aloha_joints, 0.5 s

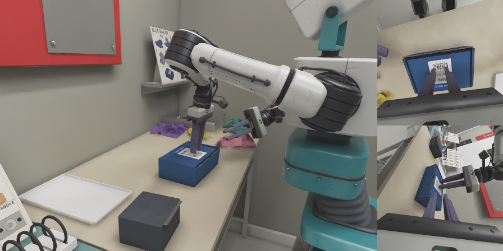R joints 9 83 -43 135 -7 3 -5, 390 -121 130, 52 81 -27, 42 3 91, 20. L joints 108 12 -111 93 -79 71 82, 463 14 96, 11 1 -99, -7 100 0, 30. Torso joints 377. Base. Camera 33 784 429, 50 -83 -27, -85 -52 3
[1.885, 0.205, -1.944, 1.629, -1.377, 1.241, 1.425, 0.23, 0.153, 1.441, -0.748, 2.363, -0.124, 0.061, -0.083, 0.16, 0.377, 0.000, 0.000, 0.000]

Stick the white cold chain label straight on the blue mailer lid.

[1.928, 0.238, -1.949, 1.699, -1.356, 1.238, 1.450, 0.23, 0.159, 1.441, -0.753, 2.365, -0.125, 0.058, -0.080, 0.16, 0.376, 0.000, 0.000, 0.000]
